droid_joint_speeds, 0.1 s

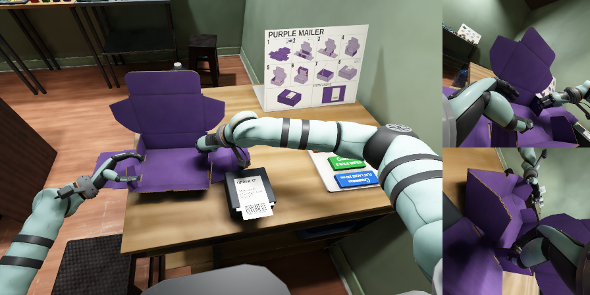R joints 63 45 -70 99 66 -43 -3, 519 -45 872, 41 -2 -91, 16 99 5, 0, tips 14 34 104, 17 45 104, 4 45 105. L joints 11 33 -11 92 132 -53 8, 465 161 904, -9 -99 -14, -99 11 -9, 50, tips 13 -8 105, 18 -70 105, 3 -71 105. Torso joints 267. Base. Head -10 46. Camera 124 -13 1387, 61 -12 -78, -17 -99 2

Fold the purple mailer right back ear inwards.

[-0.02, -0.03, 0.00, -0.01, -0.04, 0.00, 0.02, 1.00, 0.000, 0.000, 0.000, 0.000, 0.000, 0.000, 0.000, 0.000, 0.000, 0.17, -0.03, -0.02, -0.19, 0.02, -0.04, 0.01, 0.38, 0.000, 0.000, 0.000, 0.000, 0.000, 0.000, 0.000, 0.000, 0.000, 0.000, 0.000, 0.000, 0.00, 0.00, 0.00]
